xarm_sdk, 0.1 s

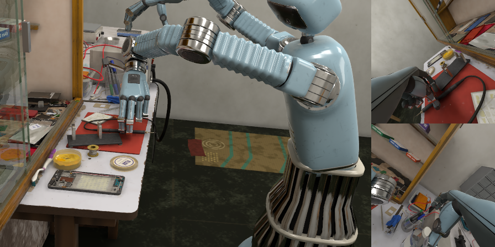R 638 -156 244, 0 0 -100, 100 0 0, 108, tips 16 23 126, 25 155 127, 7 155 127, -11 156 122, -28 156 103. L 623 169 26, 0 0 -100, 21 -98 0, 29, tips 16 -67 126, 25 -112 127, 7 -112 127, -9 -63 71, -21 -61 63. Camera 398 1204 497, 5 -92 -39, -99 -10 11
right.set_servo_cartesian([637.8, -156.3, 244.1, 179.9, -0.1, 89.9])
right.set_gripper_position(850)
right.move_thumb(16.1, 22.8, 126.3)
right.move_index(24.9, 155.2, 127.3)
right.move_middle(6.5, 155.1, 127.3)
right.move_ring(-11.4, 155.8, 122.5)
right.move_little(-28.0, 155.9, 103.0)
left.set_servo_cartesian([622.7, 168.6, 26.4, 179.9, -0.1, 12.2])
left.set_gripper_position(227)
left.move_thumb(16.4, -66.8, 126.3)
left.move_index(25.5, -111.9, 127.1)
left.move_middle(6.5, -112.4, 127.1)
left.move_ring(-9.1, -62.7, 71.3)
left.move_little(-20.5, -60.9, 62.7)

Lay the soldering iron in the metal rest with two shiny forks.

right.set_servo_cartesian([637.7, -156.3, 244.1, 179.9, -0.1, 89.9])
left.set_servo_cartesian([623.2, 168.4, 18.0, 179.9, -0.2, 12.1])
left.set_gripper_position(155)
left.move_thumb(16.4, -71.8, 126.3)
left.move_index(25.5, -106.9, 127.1)
left.move_middle(6.5, -107.4, 127.1)
left.move_ring(-9.2, -62.6, 71.3)
left.move_little(-20.4, -61.0, 62.8)
